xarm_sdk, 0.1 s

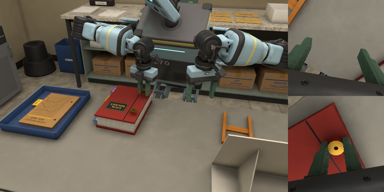R 426 -36 85, 0 0 -100, 21 98 0, 24. L 494 214 157, -1 0 -100, 53 -85 0, 80. Base. Camera 1272 280 632, -79 -30 -53, -35 94 -1
right.set_servo_cartesian([426.2, -36.1, 84.5, 180.0, -0.2, 168.1])
right.set_gripper_position(187)
left.set_servo_cartesian([494.3, 214.3, 157.4, -180.0, 0.4, 32.1])
left.set_gripper_position(619)
base.move(0.0, 0.0, 0.0)

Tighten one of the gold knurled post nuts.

right.set_servo_cartesian([427.4, -38.0, 83.5, 180.5, -0.3, 141.1])
right.set_gripper_position(0)
left.set_servo_cartesian([494.6, 213.9, 157.7, -180.0, 0.4, 32.0])
base.move(0.0, 0.1, 0.0)
